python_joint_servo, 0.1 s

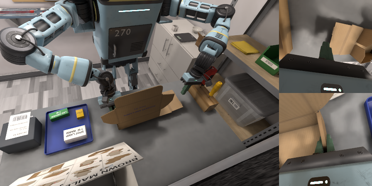R joints 101 50 -124 124 31 -57 108, 442 -224 37, 54 6 -84, -12 -98 -15, 9. L joints 110 41 -116 102 97 -56 50, 474 175 98, 6 -22 -97, -12 -97 21, 0. Torso joints 501. Base. Camera 793 -343 673, -53 37 -76, 44 89 12
right.servo_j([1.769, 0.880, -2.172, 2.159, 0.534, -0.995, 1.885])
right.gripper.move(0.009)
left.servo_j([1.926, 0.714, -2.031, 1.776, 1.687, -0.975, 0.879])
left.gripper.move(0.000)
torso.move(0.501)
base.move(0.000, 0.000, 0.000)

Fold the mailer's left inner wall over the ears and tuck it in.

right.servo_j([1.768, 0.880, -2.172, 2.159, 0.534, -0.993, 1.887])
right.gripper.move(0.000)
left.servo_j([1.890, 0.702, -2.035, 1.757, 1.669, -0.952, 0.879])
